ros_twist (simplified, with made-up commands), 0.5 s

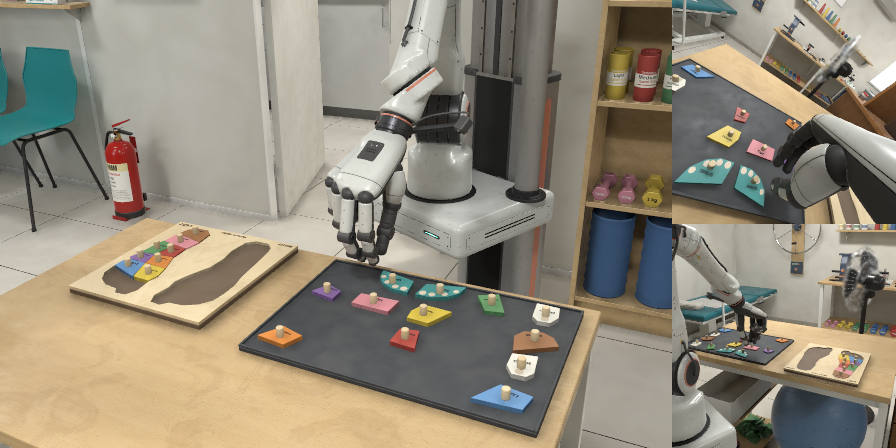R 480 271 78, 2 0 -100, 97 22 2, 16, tips 21 48 177, 34 85 178, 9 85 178, -14 57 93, -31 56 84. Camera 1140 1083 588, -53 -74 -40, -80 60 -4

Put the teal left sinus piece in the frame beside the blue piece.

twist: {linear: {x: -0.040, y: 0.042, z: -0.032}, angular: {x: 0.00, y: -0.01, z: 0.03}}
gripper: {position: 0.016}
thumb: {thumb_x: 0.000, thumb_y: 0.000, thumb_z: 0.000}
index: {index_x: 0.000, index_y: 0.000, index_z: 0.000}
middle: {middle_x: 0.000, middle_y: 0.000, middle_z: 0.000}
ring: {ring_x: 0.000, ring_y: 0.000, ring_z: 0.000}
little: {little_x: 0.000, little_y: 0.000, little_z: 0.000}
